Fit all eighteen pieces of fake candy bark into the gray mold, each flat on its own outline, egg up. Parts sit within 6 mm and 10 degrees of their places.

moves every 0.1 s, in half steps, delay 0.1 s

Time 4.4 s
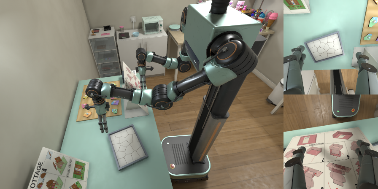C544 R496682468500600500505500400126t500425646i512574647m488574647e571649473 L443670370500600500495500600126t500575645i512426647m488426647e522624365

R502498499 L502498499
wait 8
R503500503t500501500i500499500m500499500 L505498498
R507502515500506500500t500509500i500491500m500491500 L513500494500504500500
R510506533500512500500t500512500i500488500m500488500 L524506489502510499500
R517514558500520500500t500511500i500489500m500489500 L543512483503518501500
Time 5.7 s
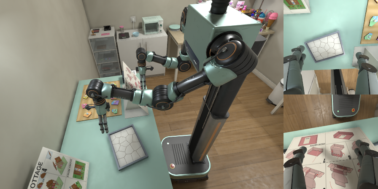C544 R496682470500600500502500400121t500430646i512568647m488568647e572649474 L444670369500600500497500600126t500575645i512426647m488426647e522625365

R522522584500528500500t500508499i500490499m500490499 L561516475503526501500
R528528606500538500500t500507500i500489500m500489500 L580520469503532501500
R531530618501542502500t500506500i500489500m500489500 L590522466502536499500
R531534624500544500500t500506500i500488500m500488500 L602526463502540499500
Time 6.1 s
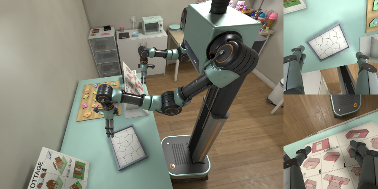C544 R500687484500600500485500401099t500440646i512556647m488556647e577643499 L455673365500600502513498599126t500575645i512426647m488426647e532634364

R528532621498544501500t500507500i500489497m500489497 L605526464502540499500
R527532624500546500500t500508499i500489492m500489492 L610528462500542500500
R529532623501544502500t500508500i500488486m500488486 L613528465500542500500
R531532624501544502500t500509498i500488487m500488487 L617526468500544500500
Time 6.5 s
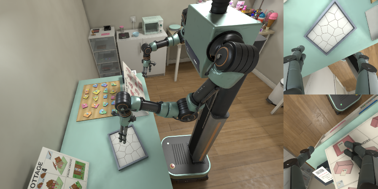C544 R506694510501600500455500411076t500448646i512542644m488542644e581622529 L476678358500600503540497592126t500575645i512426647m488426647e551644360

R531530624501544502500t500509494i500489491m500489491 L618526469500544500500
R533526623500544500500t500509490i500489496m500489496 L619526473498546501500
R534524621500544500500t500510487i500491499m500491499 L617526476498546501500
R538520625500546500500t500511489 L617526478498548501500
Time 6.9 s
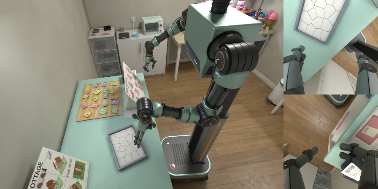C544 R513701538500600500427500432047t500461638i512526631m488526631e580602542 L502685351500600502570499572126t500575645i512426647m488426647e575649356

R542518624501546502500t500509493 L616526481500548500500
R549512620503544501500t500507498i500498500m500498500 L616526485500548500500
R554508616502544499500t500506500 L613526489500550500500
R559502614500544500500t500505500 L609526493500552500500
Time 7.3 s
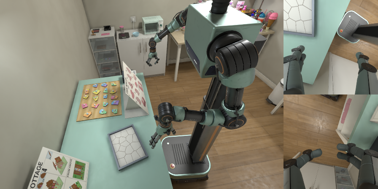C544 R522705564500600500409500459032t500472629i512521631m488521631e579594545 L526690348500600501590500544126t500575645i512426647m488426647e601645350

R562498610500544500500t500504499 L606526497502552499500
R562492595502538499500t500505499i500498499m500498499 L590522501502546499500
R557490578502532499500t500501500i500499500m500499500 L575520502502540499500
R543490557502522499500t500501501i500501500m500501500 L553516501503528501500
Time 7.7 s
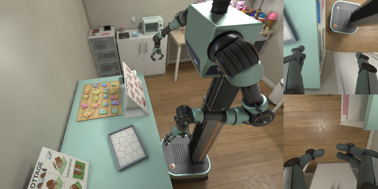C544 R533705584500600499401500485026t500477629i512521631m488521631e579594545 L544695348500600502599499513126t500575645i512426647m488426647e623635346

R529492535502516499500i500501500m500501500 L535510500503520501500
R515496513 L515504500
hold
hold
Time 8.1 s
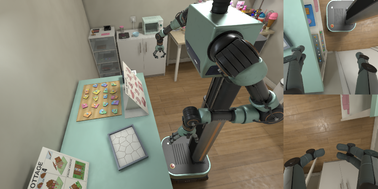C544 R540704593500600500400500497026t500478630i512521630m488521630e579595545 L553697348500600503600500498126t500575645i512426647m488426647e631629344

hold
hold
L501500497
R500494496
L500500496
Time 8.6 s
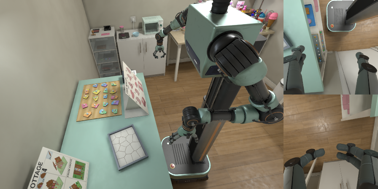C544 R540704593500600500400500497026t500478630i512521630m488521630e579595545 L552697348500600503600500498126t500575645i512426647m488426647e631629344

hold
hold
hold
B499499502
B497496506
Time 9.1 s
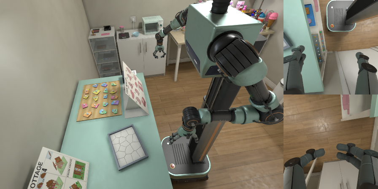C544 R539703592500600500400500497026t500478630i512521630m488521630e579594545 L552697348500600503600500498126t500575645i512426647m488426647e631629344

B494491513
B491485521
B488480530
B486476536
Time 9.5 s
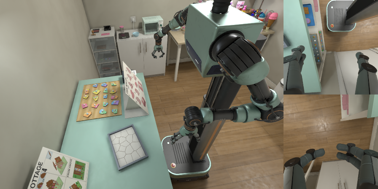C544 R535703593500600501400500494026t500478630i512521630m488521630e576594548 L556697350500600504600500501126t500575645i512426647m488426647e635629349

B483471542
B480466550
B478462556
B477458562
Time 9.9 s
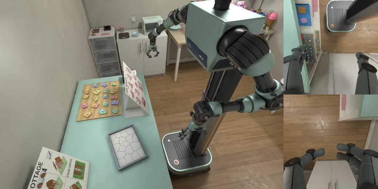C544 R520703597500600501402500482026t500478630i512521630m488521630e566594557 L570697358500600503599500513126t500575645i512426647m488426647e648629366

B475455566
B473451572
B471448577
B470445580
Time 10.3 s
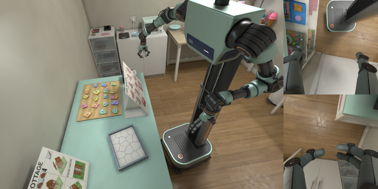C544 R495703599500600501407500464026t500478630i512521630m488521630e548594568 L589697374499600503595500531126t500575645i512426647m488426647e664629396

B469443583
B469442584
B468440587
B468439589
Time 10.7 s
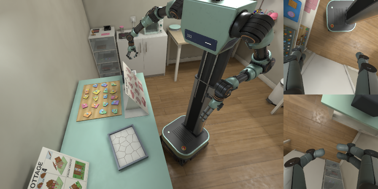C544 R465703596500600500418500443026t500478630i512521630m488521630e523594578 L608697398498600503585500553126t500575645i512426647m488426647e676629437

B467438591
B467438590
B467439589
B469441585
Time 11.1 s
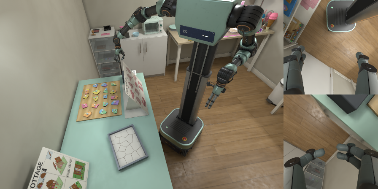C544 R432703583500600501435500424026t500478630i512521630m488521630e493594581 L622697429498600502569500573126t500575645i512426647m488426647e678629485

B469441586
R501498493500500500500 B469443583
R500498496 B470446580
B472449575
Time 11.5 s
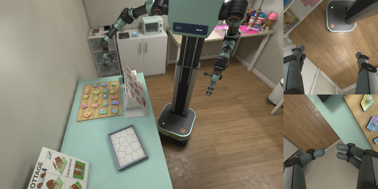C544 R406703565500600500456500410026t500478630i512521630m488521630e466594577 L627697461497600502549500587126t500575645i512426647m488426647e668629528

B474452570
B475454567
B477459560
B479463555
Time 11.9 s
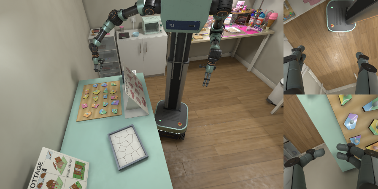C544 R388703544500600500475500403026t500478630i512521630m488521630e444594569 L625697488497600501530500595126t500575645i512426647m488426647e652629562

B481467549
B483472542
B485477536
B488482528
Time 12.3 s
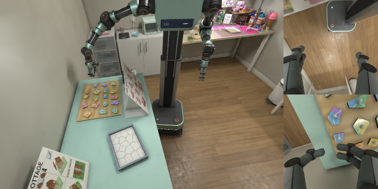C544 R377704528500600500489500401026t500478630i512521630m488521630e429594560 L621697506497600501516500599126t500575645i512426647m488426647e637629583

B492487520
B495491513
hold
hold
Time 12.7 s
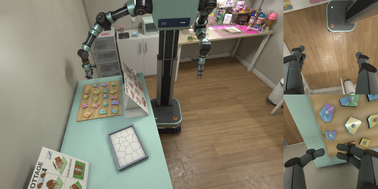C544 R374704520500600500495500400026t500478630i512521630m488521630e424594556 L618697514497600500510500600126t500575645i512426647m488426647e629629592

hold
hold
hold
hold
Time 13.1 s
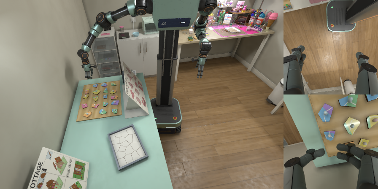C544 R374703519500600500495500400026t500478630i512521630m488521630e424594556 L618697514497600501509500600126t500575645i512426647m488426647e629629592

hold
R502508499e500510500 L502510499e500510500
R504522500e500526500 L504526500e500526500
R504540500e503546501 L504542500e498540501
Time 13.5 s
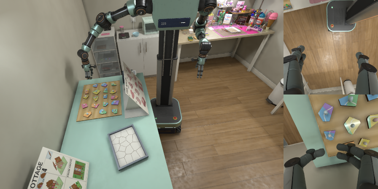C544 R374704520500600500496500400026t500478630i512521630m488521630e424595556 L618698514497600500509500600126t500575645i512426647m488426647e628629592

R503550501e504558500 L503552501e496546500
R500554500e506564499 L500554500e496548500
R500546500e502552499 L500548500e497546499
R502534499e496532500 L502536499e501544502
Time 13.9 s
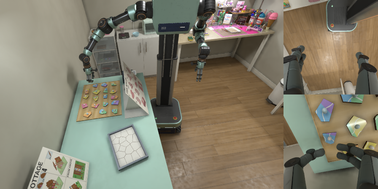C544 R374713520500600500495500400026t500478630i512521630m488521630e425606556 L618706514497600501509500600126t500575645i512426647m488426647e628638592

R502516499e493510499 L503518501e503530501
hold
hold
hold
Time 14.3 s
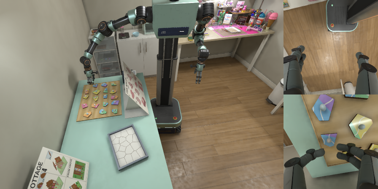C544 R374719520500600500496500400026t500478630i512521630m488521630e423609555 L618712514497600501510500600126t500575645i512426647m488426647e629644592

R503498501
R503500501t500503499i500498500m500498500
R503514503t500506499i500495500m500495500
R506532504
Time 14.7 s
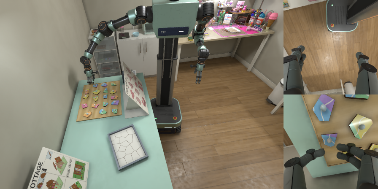C544 R374719520500600500496500400025t500478630i512521630m488521630e424609556 L618712514497600501509500600126t500575645i512426647m488426647e628644592

R509544505t500504500i500495500m500495500
R506544504t500502500i500495500m500495500
R505534502t500502500i500495500m500495500
R504520498t500503500i500495500m500495500
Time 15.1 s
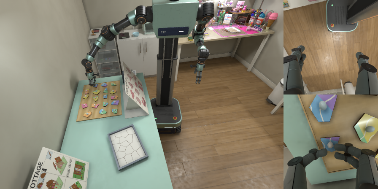C544 R375727520500600500495500400014t500484629i512515630m488515630e428620555 L618712514497600500509500600126t500575645i512426647m488426647e628644592

R502508499t500503500i500495500m500495500
Rt500504500i500495500m500495500
Rt500499500i500501500m500495500
Rm500495500
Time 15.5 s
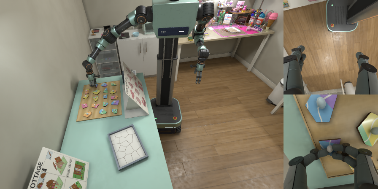C544 R375730520500600500496500400007t500486630i512511631m488509631e430624553 L618712514497600501509500600126t500575645i512426647m488426647e628644592

Rt500501499i500498499m500500499
Rt500504498i500495498m500500498 L502500499
Rt500503499i500496499m500501499
R500488500
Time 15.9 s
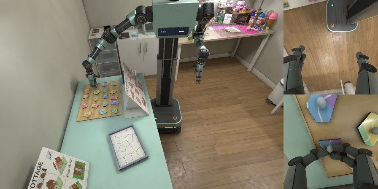C544 R375730520500600500495500400005t500486629i512511631m488506630e430624553 L618712514497600501509500600126t500575645i512426647m488426647e628644592

R502476499
R506460493500494500500
R511454486500482500500
R522458471500466500500i500496498
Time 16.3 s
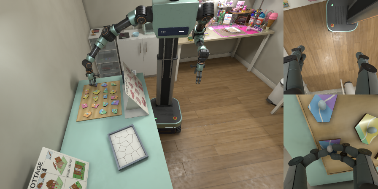C544 R375726520500600500497500400005t500486629i512511631m488507629e427619555 L618712514497600501510500600126t500575645i512426647m488426647e628644592

R532470455499450498500t500503498
R543482444499436498500
R547486439500426500500
R553488437500420500500t500503499m500499500
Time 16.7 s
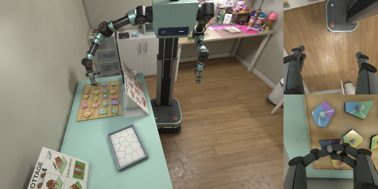C544 R381720512500600500529500404005t500486629i512511631m488507629e424610555 L618712514497600500509500600126t500575645i512426647m488426647e628644592

R555490436499418498500
R557494437499418498500
R559498441498420501500i500495498
R559498441498420501500
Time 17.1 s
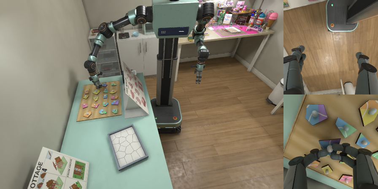C544 R391718499501600500577500436005t500486630i512511631m488506629e424613553 L618712514497600501510500600126t500575645i512426647m488426647e628644592

R558500443500422500500
R553500448500428500500
R549500454500436500500
R536500468500454500500
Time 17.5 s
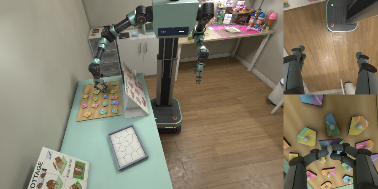C544 R403719486500600500599500486005t500486630i512511631m488506629e428622551 L618712514497600501509500600126t500575645i512426647m488426647e628644592

R525500478500468500500
R515498489500482500500
hold
hold
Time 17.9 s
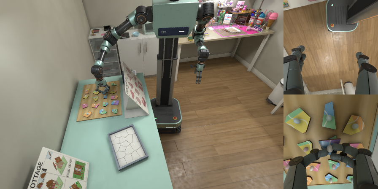C544 R408719481500600500599500512005t500486630i512511631m488506629e431627549 L618712514497600501509500600126t500575645i512426647m488426647e628644592

R501498502
hold
hold
B502500501
B509501505
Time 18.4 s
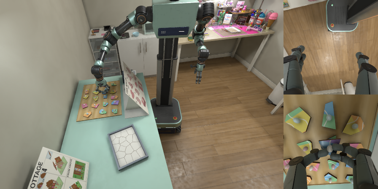C544 R408719481500600500599500512005t500486630i512511631m488506629e431627549 L618712514497600501509500600126t500575645i512426647m488426647e628644592

B521503512
B535506519
B546507525
B555509530
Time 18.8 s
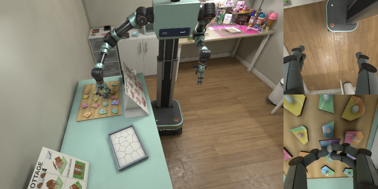C544 R411718471501600499599500515005t500486630i512511631m488506629e432627538 L620712510497600500506501600126t500575645i512426647m488426647e628644587

B562510535
B566511537
B568511539
B564511536
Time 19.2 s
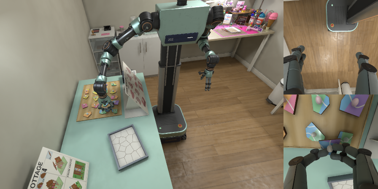C544 R425719431501600500597499524005t500486630i512511631m488506629e439627501 L629712490497600500497500600126t500575645i512426647m488426647e629644568

B562511535
B554509531
B545507526
B534505519
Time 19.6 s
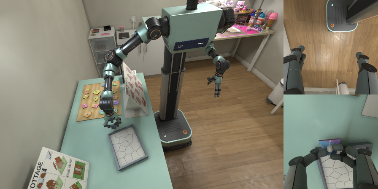C544 R442719392500600501594500534005t500486630i512511631m488506629e449627464 L640713471497600500487499599126t500575645i512426647m488426647e632644550

B522503512
hold
hold
hold
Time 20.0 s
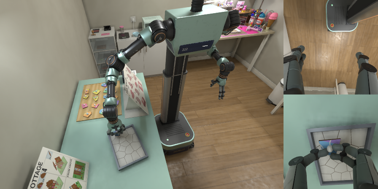C544 R450719377500600501593500538005t500486630i512511631m488506629e454626450 L644713464497600500483499599126t500575645i512426647m488426647e633644543

hold
hold
hold
hold
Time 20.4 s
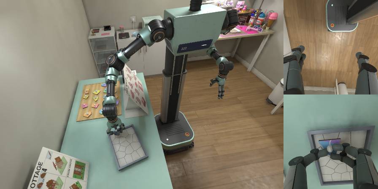C544 R450719379500600500593500537005t500486630i512511631m488506629e454627450 L644712465497600499483500599126t500575645i512426647m488426647e633644543

hold
hold
hold
R501502508
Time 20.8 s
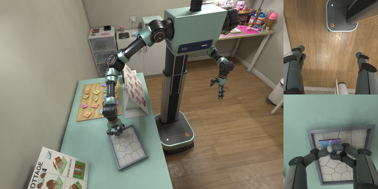C544 R450719378500600500593500537005t500486630i512511631m488506629e454627450 L644712465497600500483500599126t500575645i512426647m488426647e633644543

R501510513500502500500
R501520513
R502526510
R502524505
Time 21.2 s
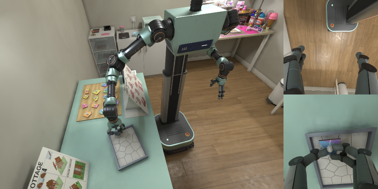C544 R450721380500600501593499537005t500486630i512511631m488506629e454628451 L644712465497600500483500599126t500575645i512426647m488426647e633644543

R502518504
R502510504
hold
R503498501
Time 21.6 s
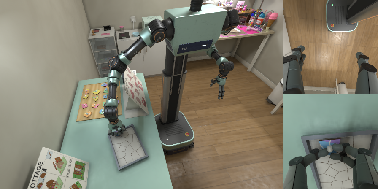C544 R450726381500600500593499537005t500486630i512511631m488506629e457631451 L644712465497600500483500599126t500575645i512426647m488426647e633644543

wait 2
R502500499500502500500
R502502499
R500506500
R501508502
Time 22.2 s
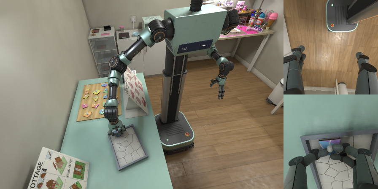C544 R450726380501600500593499536005t500486630i512511631m488506629e457632451 L644712465497600500483500599126t500575645i512426647m488426647e633644543

R501510502
R501508502
hold
hold
